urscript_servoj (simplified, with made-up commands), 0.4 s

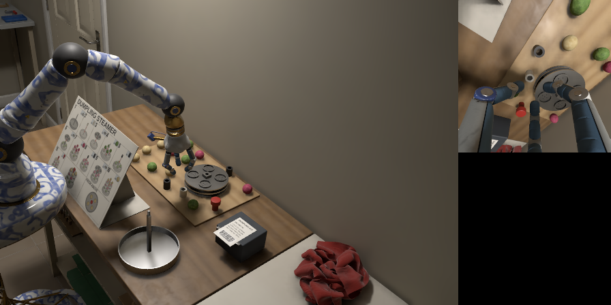R joints 31 33 10 93 -3 47 -27, 553 -197 990, 14 0 -99, 98 12 14, 35, tips 0 -28 146, 21 12 146, -21 12 146. Torso joints 577. Base. Camera -181 -1222 1861, 58 62 -53, 77 -64 9
servoj([0.5352, 0.5829, 0.1762, 1.6220, -0.0545, 0.8117, -0.4748])
rq_move(192)
set_thumb([0.000, -0.028, 0.146])
set_index([0.021, 0.012, 0.146])
set_middle([-0.021, 0.012, 0.146])
set_torso([0.577])
set_base([0.000, 0.000, 0.0000])

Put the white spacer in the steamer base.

servoj([0.5338, 0.6401, 0.1490, 1.6089, -0.0357, 0.7539, -0.4093])
rq_move(189)
set_thumb([0.000, -0.026, 0.146])
set_index([0.023, 0.013, 0.146])
set_middle([-0.023, 0.013, 0.146])
